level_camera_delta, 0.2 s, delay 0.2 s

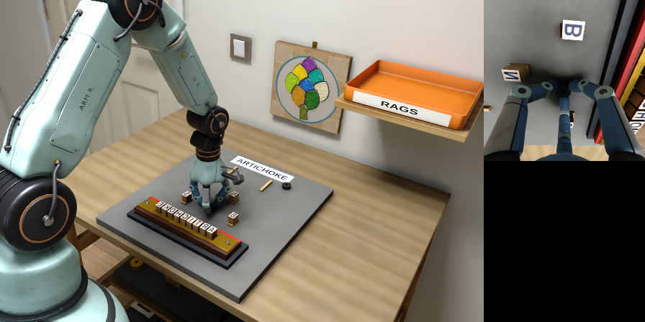R -61 701 903, 0 100 0, -89 0 -45, 20, tips 0 -19 146, 14 8 146, -16 9 146. Base. Camera 739, 2 53 85, 100 -4 0

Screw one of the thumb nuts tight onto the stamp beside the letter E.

R500500500500500500485t500511495i487492493m513492493 B500500500
